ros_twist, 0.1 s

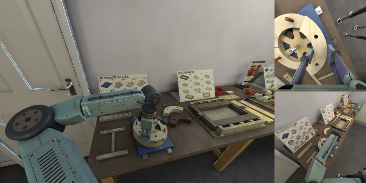R 541 -137 91, 0 0 -100, -86 51 0, 40. Base. Camera 245 -19 534, 85 -19 -49, -21 -98 0

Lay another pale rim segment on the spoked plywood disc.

twist: {linear: {x: -0.002, y: 0.003, z: -0.012}, angular: {x: 0.00, y: 0.00, z: 0.00}}
gripper: {position: 0.030}
cmd_vel: {linear: {x: 0.000, y: 0.000}, angular: {z: 0.00}}
